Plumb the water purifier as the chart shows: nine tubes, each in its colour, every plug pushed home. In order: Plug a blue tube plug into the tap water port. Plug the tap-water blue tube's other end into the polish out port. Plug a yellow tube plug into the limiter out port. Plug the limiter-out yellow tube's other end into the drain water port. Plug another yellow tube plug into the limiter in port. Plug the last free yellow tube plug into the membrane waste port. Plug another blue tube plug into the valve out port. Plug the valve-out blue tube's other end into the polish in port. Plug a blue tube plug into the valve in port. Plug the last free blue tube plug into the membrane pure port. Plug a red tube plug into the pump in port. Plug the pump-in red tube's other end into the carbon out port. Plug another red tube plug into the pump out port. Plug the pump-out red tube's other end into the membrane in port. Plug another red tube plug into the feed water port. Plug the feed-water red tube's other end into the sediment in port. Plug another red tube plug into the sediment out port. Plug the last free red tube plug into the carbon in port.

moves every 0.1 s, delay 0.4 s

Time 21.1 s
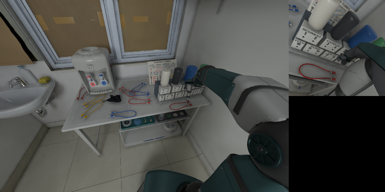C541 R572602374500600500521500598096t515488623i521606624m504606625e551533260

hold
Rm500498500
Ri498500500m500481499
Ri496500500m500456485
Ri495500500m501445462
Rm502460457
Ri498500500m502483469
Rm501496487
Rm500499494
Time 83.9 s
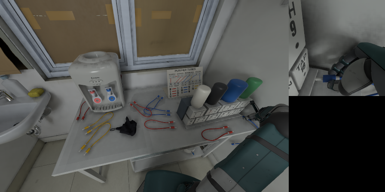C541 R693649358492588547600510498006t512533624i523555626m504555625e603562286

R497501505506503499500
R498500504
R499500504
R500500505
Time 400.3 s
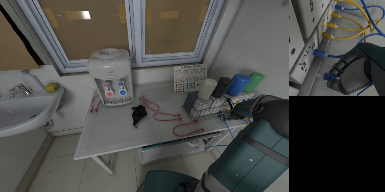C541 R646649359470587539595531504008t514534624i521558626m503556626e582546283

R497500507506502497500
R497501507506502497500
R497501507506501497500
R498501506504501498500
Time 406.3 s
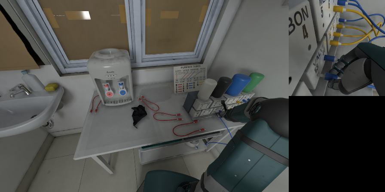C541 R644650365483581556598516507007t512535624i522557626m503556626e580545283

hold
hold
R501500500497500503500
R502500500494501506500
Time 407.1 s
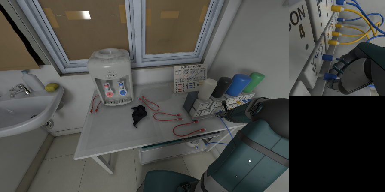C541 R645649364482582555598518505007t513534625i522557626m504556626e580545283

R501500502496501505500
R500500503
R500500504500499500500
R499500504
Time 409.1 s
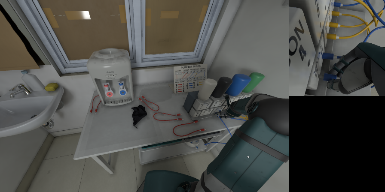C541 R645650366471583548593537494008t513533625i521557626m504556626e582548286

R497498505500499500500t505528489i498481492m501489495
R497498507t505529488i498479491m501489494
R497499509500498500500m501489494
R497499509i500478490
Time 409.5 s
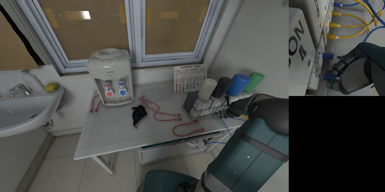C541 R644650366471582549593537493008t513534625i521557626m503555626e582547286

R497499509t505527489
R497499509
R497499509501499499500
hold
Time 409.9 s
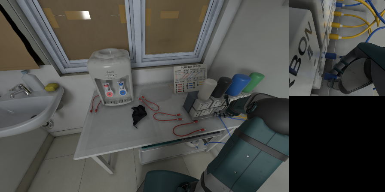C541 R644649367470582548593537494006t513536624i520558627m503555626e582548287

hold
R497499505
hold
Rt507525490i494478490m502488495
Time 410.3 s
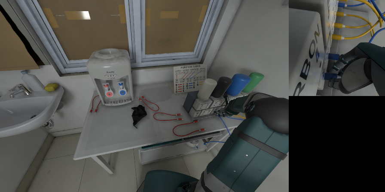C541 R643650369470582548593537495004t512537624i525557626m503555626e582548288

R497499505
hold
hold
hold
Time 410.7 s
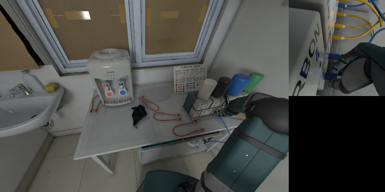C541 R643650369470582548593537495004t512537624i525557626m503555626e582548288

hold
R499500500500500500500t508525489i498478490m501487492
R500500497
R500501496
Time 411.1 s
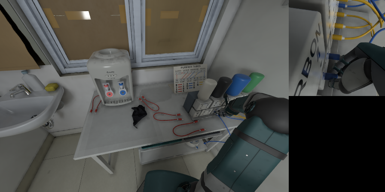C541 R643649369470582548593537495005t512537624i522558627m503556627e582548288

R501500497500500500500
Rm502490495
hold
hold
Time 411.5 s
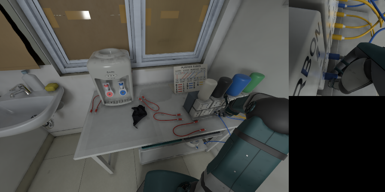C542 R644650369470582548593537495005t512536624i517558626m503554626e582548287

Rt504520493i504481493m501493497
R502498498t501507498i502494498m500498499
R503492497500501500500t500499500i498501500m500502500
R505484494m500502500
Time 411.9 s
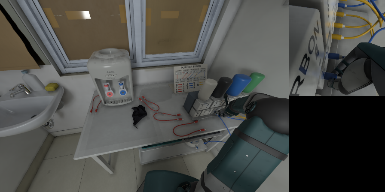C542 R644650368470582548593536495005t514536624i516558626m503553625e582548287

R511479482499502500500t500498500i498501500m500503500
R517479468498502499500t500496500i499502499m500501498
R519486456496503499500t500488500i500511499m500512498
R521493450495503499500t501491500i503509499m501513500
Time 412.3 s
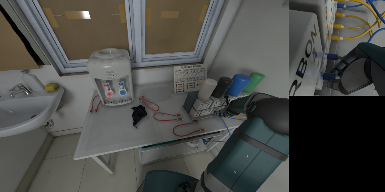C542 R644648367470582548593537494009t514534624i517561627m503555626e582548286

R522496447495503500500
R523496445495503500500i503501500
R523497444495503500500i502500500
R522499444495503499500i502500500
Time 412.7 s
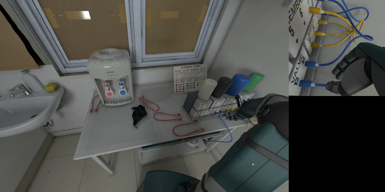C541 R651641353473584546593535490023t514527624i516567626m503564625e581544279

R519506444495500498500
R514516446494496496500
R506529452493492493500
R498539459493488491500
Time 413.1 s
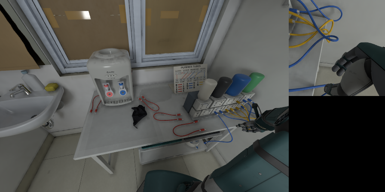C541 R660640330476588542593534483031t514524624i520569626m504569626e580541271

R493545464492486490500
R490548467492485489500
R489548469491484489500
R488548470490484489500
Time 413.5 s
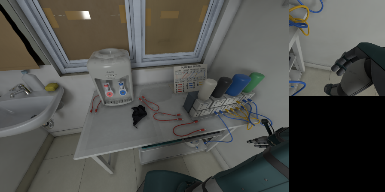C541 R664649309480593532596525488031t514524624i521569625m504569626e582540265

R488549471490485488500
R486549475489484487500
R483545488488479485500
R480540503487475482500
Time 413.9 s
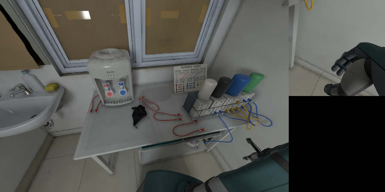C541 R660670295490598516599509508031t514524624i521570625m504570626e588543264

R479531519488473481500
R478523530489473481500
R477519537491473481500
R476518541491473480500
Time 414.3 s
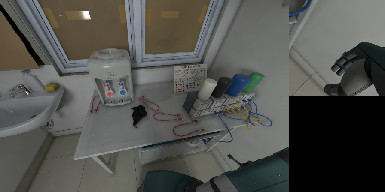C541 R654690287509600498593492536031t514524624i521570625m504570626e602552267

R476517542492473479500
R476518543492474478500
R476519544493475476500
R476518543494476476500
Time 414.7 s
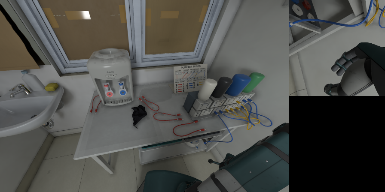C541 R646700299539592492567478571031t514524624i521570625m504570626e611566280

R479515537496481479500
R484512529497486484500
R491507517499492491500
hold
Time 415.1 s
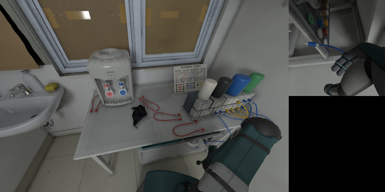C541 R637707317569573502526473593031t514524624i521570625m504570626e612585298

R499500502
hold
hold
hold
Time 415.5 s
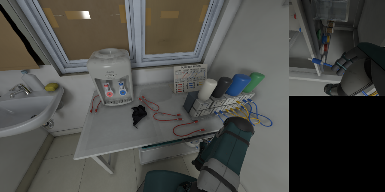C542 R632710327581558512505474596031t514524624i521570625m504570626e608598309

R499507510499498500500
R498515520498495499500
R499522529498494498500
R502525532498494498500
R509519525498497498500
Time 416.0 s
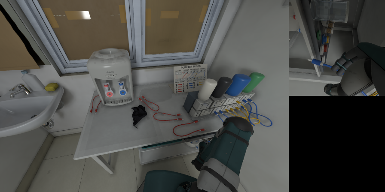C541 R632710327580558512505473596031t514524624i521570625m504570626e608599309

R515511514499500499500
R515505506500502500500
R512502503
R506500501
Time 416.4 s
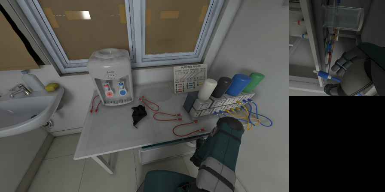C541 R632719338581556517497476597031t514524624i521570625m504570626e605606314

hold
hold
hold
R502501501502501500500
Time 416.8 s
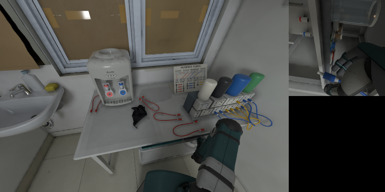C541 R639722342582556515497477597031t514524624i521570625m504570626e606608313

R503501502504501500500t501505500i500495500m500494500
hold
Rt500505500i500494500m500494500
Rt500504500i500494500m500494500
Rt500504500i500494500m500494500
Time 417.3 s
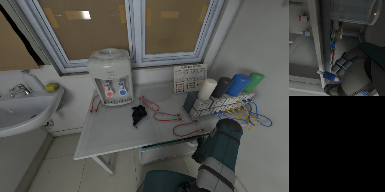C541 R639722342582556515498476597031t514524624i521570625m504570626e606609313

Rt500504500i500494500m500494500
Rt500504500i500494500m500494500
Rt500500499i500499500m500494500
Rt500500499m500494499
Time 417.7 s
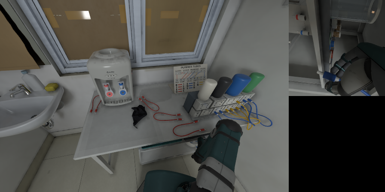C541 R640722343582555516499474596018t515530624i521563626m504562626e606609313

Rt500506499i500495499m500499499
Rt501511498i500493498
Rt500509498i500495498
Ri499495498m501498498
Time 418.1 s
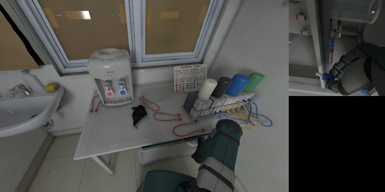C541 R640722343582555516499474596010t515531625i521558626m504555626e606610313

hold
hold
hold
R499494493500502502500t501510497i500491497m500496499
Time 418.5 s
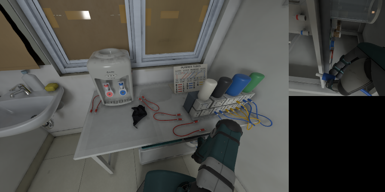C541 R640722343582555516499474596009t515533624i522557626m504556626e606610313

R498487485500503505500t502513496i500490496
R497480478500505507500i499490496m500495498
R496476474500506508500t501514496i499490497
R498470473499507510500t501515496i499489497
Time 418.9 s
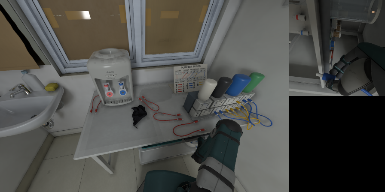C541 R640722343582555516499474596009t515533624i521558626m504555625e606609313

R501465475499508511500t502516495i499488496m500495498
R504460479500508511500t502517494i499488495m500494497
R507455484500508511500i499487495
R510450489500508512500
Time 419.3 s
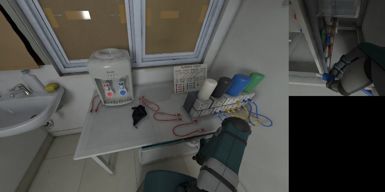C541 R638715334577563511507474596008t515533624i521557626m504555625e608599309

R512448493500508513500
R511447495500508513500
R509446497500508513500
R507445498500509514500
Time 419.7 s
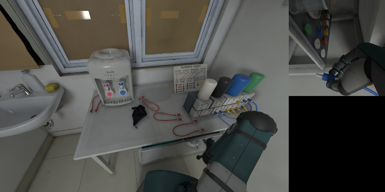C542 R638698325566575503522477595007t515533624i522556626m504555625e604575299

R504445499500509515500
R500446500500509516500
R497446500500510517500
R495446500499510517500
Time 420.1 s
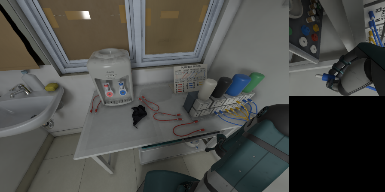C541 R642676323551586496538482591007t515533624i522556626m503555625e589549282

R494446502499511517500
R494448506501515518500
R495451509503520520500
R497460514506525520500
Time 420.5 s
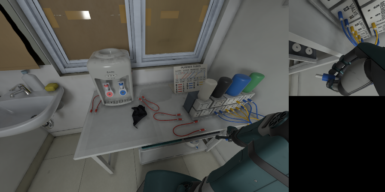C541 R641653322529595490553492584007t514533624i522556626m503555625e570536266

R499470518508529519500
R502482521510530516500
R506489523511530513500
R517493526513529509500
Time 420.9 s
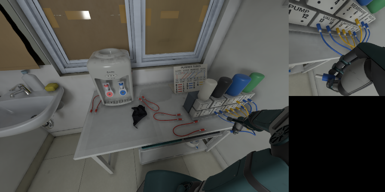C541 R637631324500599489570507571007t514533624i522556626m503555625e560533259

R529496529515526505500
R539499528514519499500
R543501524513512494500
R544503521511507492500
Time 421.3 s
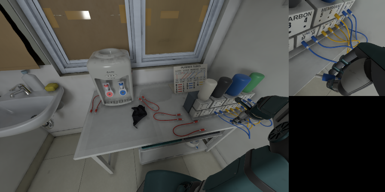C541 R637622332477597506589518541007t514533624i522556626m503555625e562534261

R543504520510505491500
R539506521509503491500
R532508521507501492500
R522510521505500494500
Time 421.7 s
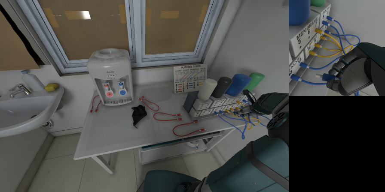C541 R652620346481591536598516512007t514533624i522556626m503555625e571537268

R513512520503499496500
R506511517501498498500
R502509513
R501505507
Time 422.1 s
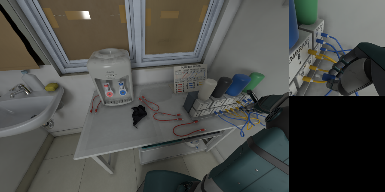C541 R669622356492588547600504509007t514533624i522556626m503555625e580542275

R500502502
hold
hold
R500500504500501501500
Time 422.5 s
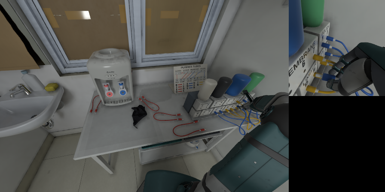C541 R672627364494587549599501511007t514533624i522556626m503555625e585546280

R499500507500501503500
R499501507500502505500
R499501507500502505500
R500501507500502504500
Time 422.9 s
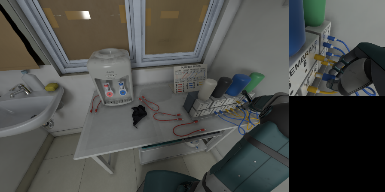C541 R672627364494587549599501511007t514533624i522556626m503555625e586547281

R499501507500502504500
R499500506
R499500505500500501500
R500499505
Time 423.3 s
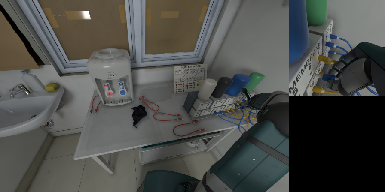C541 R672628368490586550599507508007t514533624i522556626m503555625e587548283

R500500504
R499500503
hold
hold
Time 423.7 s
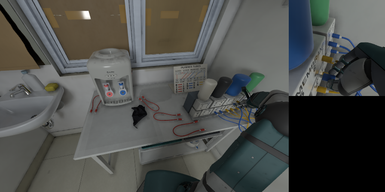C541 R671628370487586550599511507007t514533624i522556626m503555625e588549284

hold
hold
hold
hold
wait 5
